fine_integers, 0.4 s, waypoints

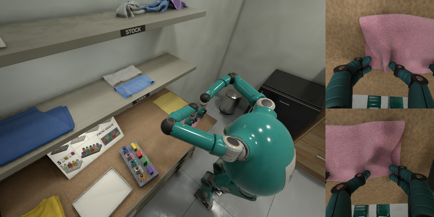R 424 -60 20, -1 -1 -100, 6 -100 1, 42, tips 0 -30 146, 12 28 146, -12 29 147. L 416 97 20, 0 0 -100, 6 -100 0, 39, tips 0 29 145, 12 -26 147, -12 -26 147. Base. Camera 48 768 949, 50 -51 -70, -68 -73 5
42410,-5970,1977,31343,901,-81,4190,0,-3017,14566,1152,2837,14641,-1152,2927,14665,41585,9703,1962,-31362,-962,-7,3855,0,2935,14546,1151,-2630,14660,-1152,-2629,14672,0,0,0

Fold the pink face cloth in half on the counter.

42450,-6375,1779,31322,902,-98,960,0,-970,13979,1152,1355,14275,-1152,1398,14281,41602,9557,1785,-31344,-938,6,4302,0,3394,14649,1152,-2667,14668,-1151,-2666,14681,-5,9,0
